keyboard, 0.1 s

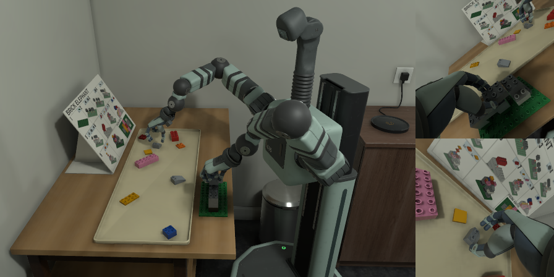R -223 763 1399, 1 100 0, -96 1 29, 42, tips 13 12 104, 20 67 105, 5 67 105, -8 34 55. L 21 714 1033, -1 96 26, 100 2 -2, 26, tips 13 -21 104, 20 -59 105, 6 -59 105, -9 -36 47. Base. Camera 1586, 0 48 88, 100 0 0

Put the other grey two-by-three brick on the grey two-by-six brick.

R> x1 L> a1 f2 x15
